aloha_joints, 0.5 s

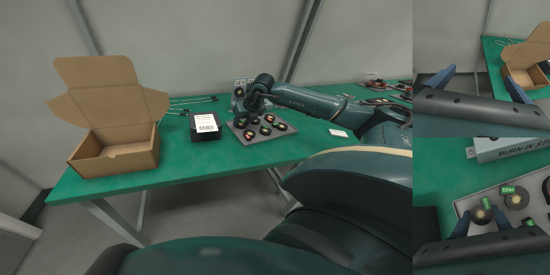R joints 53 81 -49 110 -110 80 46, 462 -439 21, 37 -12 -92, -31 -95 0, 50. L joints 84 77 -59 99 -76 56 -13, 545 341 233, 72 -48 -50, -56 -83 -1, 110. Torso joints 253. Base. Head -31 40. Camera 102 -43 370, 66 -39 -65, -51 -86 0
[1.473, 1.344, -1.035, 1.735, -1.320, 0.983, -0.219, 1.00, 0.933, 1.407, -0.853, 1.924, -1.923, 1.404, 0.804, 0.45, 0.253, 0.000, 0.000, 0.000, -0.536, 0.705]

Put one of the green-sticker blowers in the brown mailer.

[1.473, 1.344, -1.035, 1.734, -1.319, 0.983, -0.220, 1.00, 0.997, 1.386, -0.810, 1.932, -1.885, 1.505, 0.782, 0.42, 0.253, 0.000, 0.000, 0.000, -0.534, 0.704]
